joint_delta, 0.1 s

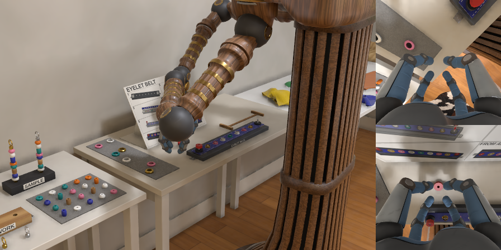R joints 8 88 -126 102 79 -56 -120, 521 74 56, 0 0 -100, -78 -63 0, 41, tips 0 -31 178, 30 0 179, 0 30 179, -31 0 179. L joints 89 61 -119 140 50 -95 132, 383 295 110, 0 -1 -100, -23 -97 1, 42, tips 0 31 179, 30 0 178, 1 -30 179, -30 0 179. Torso joints 480. Base. Camera -725 1727 942, 55 -75 -38, -81 -59 1

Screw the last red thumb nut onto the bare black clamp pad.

R500497499498498501499501i500500500m500500500r500500500 L500500500500500500500499t500500499i500500500m500500500r500500500 B500500500
